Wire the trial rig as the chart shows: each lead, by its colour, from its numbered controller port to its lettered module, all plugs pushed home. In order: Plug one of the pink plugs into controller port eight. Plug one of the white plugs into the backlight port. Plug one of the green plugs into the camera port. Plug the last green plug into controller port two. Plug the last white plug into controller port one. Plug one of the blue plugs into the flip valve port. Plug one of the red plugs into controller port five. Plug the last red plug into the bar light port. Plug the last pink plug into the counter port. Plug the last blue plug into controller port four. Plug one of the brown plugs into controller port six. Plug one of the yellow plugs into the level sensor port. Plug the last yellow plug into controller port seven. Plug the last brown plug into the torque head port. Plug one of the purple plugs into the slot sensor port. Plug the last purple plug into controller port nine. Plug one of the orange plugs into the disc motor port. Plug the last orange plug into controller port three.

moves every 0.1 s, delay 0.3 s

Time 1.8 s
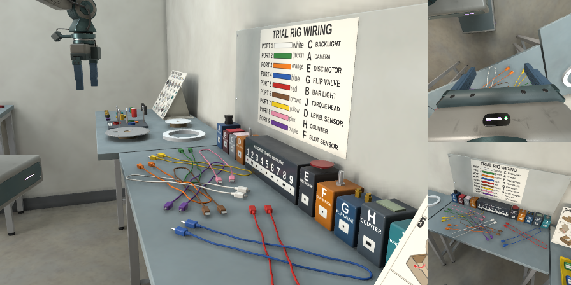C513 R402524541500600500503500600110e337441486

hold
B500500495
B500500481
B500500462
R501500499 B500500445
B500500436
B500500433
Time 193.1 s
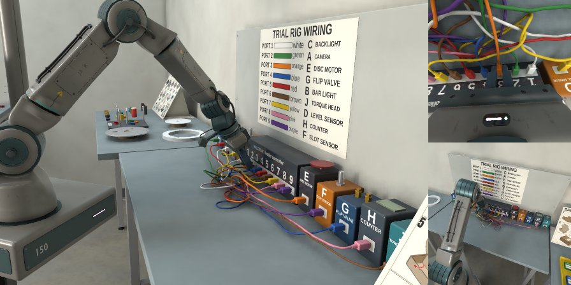C513 R530585527547587516469500595012e447478478

R512500504
R509500503
hold
hold
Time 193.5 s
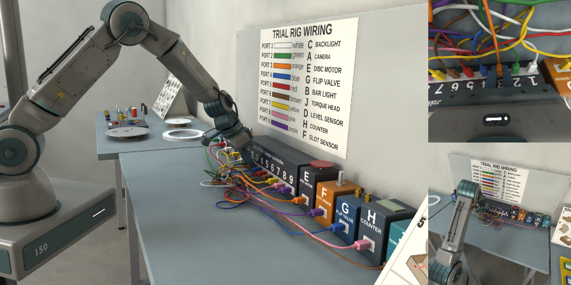C513 R532585528547587515469500595012e449480477

R510500504
hold
R511500504
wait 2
R506500502
R501500500501499498515
hold
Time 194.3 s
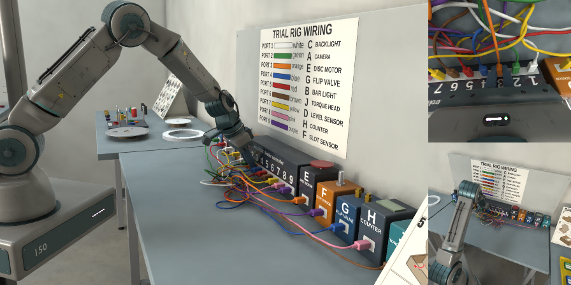C513 R532585528546588515469500595012e449481477

R500501499500500499500
hold
R499499500
R497495499
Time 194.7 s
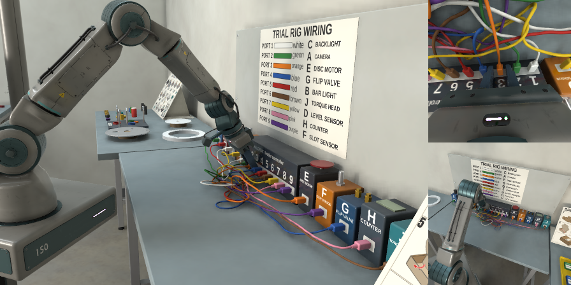C513 R532585528547587516468500595027e449480477

R493490498
R488484494
R484480489500501500500
R481479479500502500500
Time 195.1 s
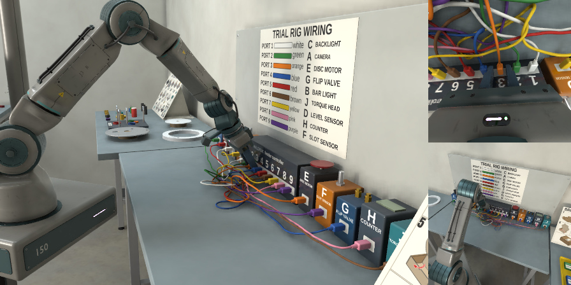C513 R532584527547587516469500595027e448479477

R478480469500503500503
R476483458500505500500
R473485449500506500500
R472486445500507500500
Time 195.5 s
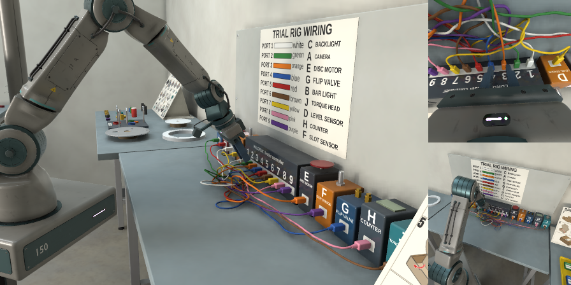C513 R525576521548586515470500596027e440472473

R472486443500507500500
R472486444500507501500
R473487446499506501500
R477489454499505500500
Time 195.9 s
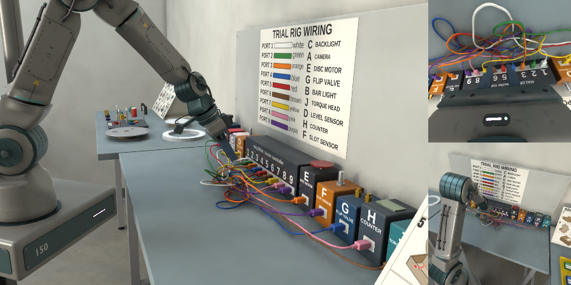C513 R513570500550586511479500598030e426463464

R482492465500504500500
R489495478500503501500
R495497488
R498499496
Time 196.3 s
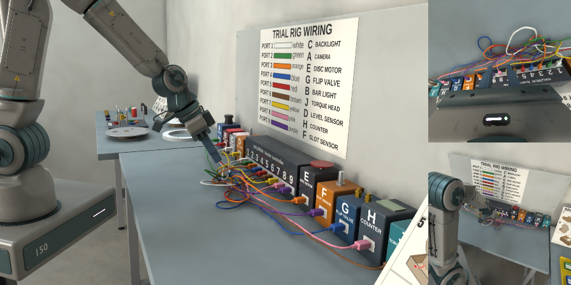C513 R503564479550586507487500599030e410457457

hold
R500500499
hold
hold
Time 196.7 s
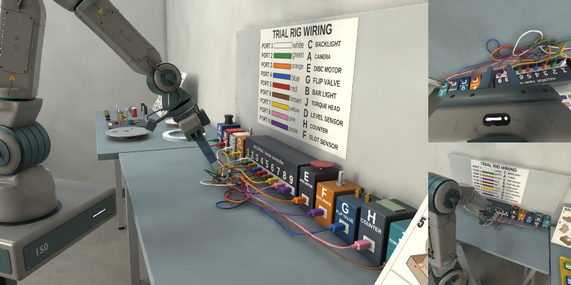C513 R500563475550587506489500599030e405456456

hold
hold
hold
hold
hold
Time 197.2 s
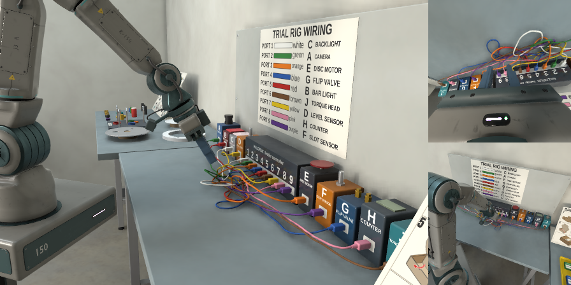C513 R500563475550587506489500599030e405456456

hold
hold
hold
hold
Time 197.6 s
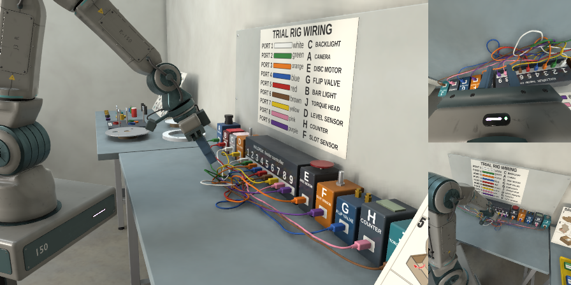C513 R500563475550587506489500599030e405456456

done
